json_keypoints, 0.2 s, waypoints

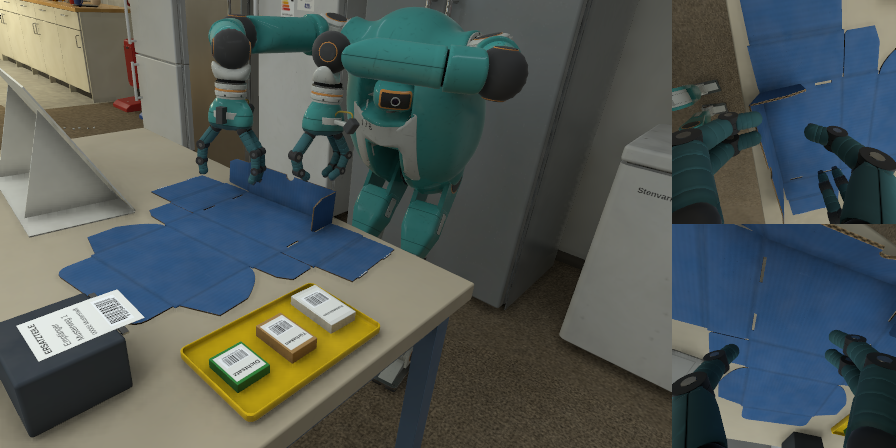R 628 -61 95, 9 4 -99, -34 94 1, 98, tips 0 -60 146, 12 57 147, -12 55 147. L 550 102 107, 12 1 -99, 97 -20 11, 43, tips 0 30 134, 12 -30 135, -12 -31 135. Base. Camera 1242 632 443, -74 -51 -45, -59 80 7
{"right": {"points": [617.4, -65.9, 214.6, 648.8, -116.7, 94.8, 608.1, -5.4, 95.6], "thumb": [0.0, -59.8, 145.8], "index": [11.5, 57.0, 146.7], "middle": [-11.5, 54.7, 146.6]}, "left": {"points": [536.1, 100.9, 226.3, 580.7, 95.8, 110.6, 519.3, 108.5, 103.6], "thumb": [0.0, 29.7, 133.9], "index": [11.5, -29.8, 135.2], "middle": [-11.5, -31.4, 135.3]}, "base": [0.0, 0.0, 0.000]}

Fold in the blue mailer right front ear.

{"right": {"points": [576.2, -77.3, 219.8, 603.1, -123.1, 100.5, 571.7, -24.8, 100.3], "thumb": [0.0, -54.3, 145.8], "index": [11.5, 44.9, 146.2], "middle": [-11.5, 42.8, 144.6]}, "left": {"points": [560.1, 84.2, 226.7, 615.3, 80.2, 110.2, 521.7, 91.9, 103.8], "thumb": [0.0, 48.7, 145.4], "index": [11.5, -43.7, 145.2], "middle": [-11.5, -43.9, 145.3]}, "base": [0.1, 0.0, 0.000]}
